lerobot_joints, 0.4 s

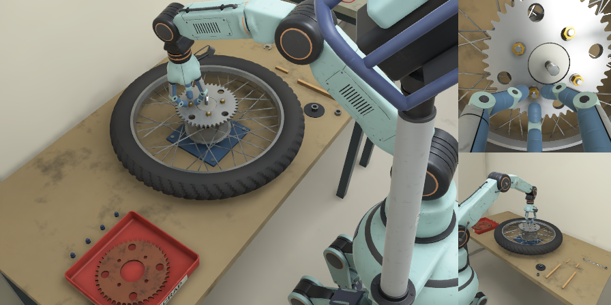R joints -10 39 63 -6 73 -125, 580 88 155, -6 -8 -99, -74 67 -1, 19, tips 0 -17 147, 16 9 146, -15 9 147. Torso joints 194. Base. Camera -168 777 1083, 44 -49 -75, -76 -66 -1
{"j1.pos": -10.3, "j2.pos": 38.5, "j3.pos": 62.6, "j4.pos": -6.2, "j5.pos": 72.8, "j6.pos": -125.5, "grip.pos": 13, "thumb_x.pos": 0.0, "thumb_y.pos": -17.0, "thumb_z.pos": 146.7, "index_x.pos": 15.5, "index_y.pos": 8.8, "index_z.pos": 146.2, "middle_x.pos": -14.7, "middle_y.pos": 8.5, "middle_z.pos": 146.5, "t1.pos": 193.7, "forward.pos": 0.0, "left.pos": 0.0, "turn_left.pos": 0.0}

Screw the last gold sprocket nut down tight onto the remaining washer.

{"j1.pos": -10.2, "j2.pos": 39.0, "j3.pos": 63.6, "j4.pos": -6.2, "j5.pos": 71.1, "j6.pos": -131.4, "grip.pos": 14, "thumb_x.pos": 0.0, "thumb_y.pos": -17.1, "thumb_z.pos": 146.7, "index_x.pos": 16.1, "index_y.pos": 9.0, "index_z.pos": 146.4, "middle_x.pos": -14.8, "middle_y.pos": 8.6, "middle_z.pos": 146.5, "t1.pos": 193.7, "forward.pos": 0.1, "left.pos": 0.1, "turn_left.pos": 0.0}
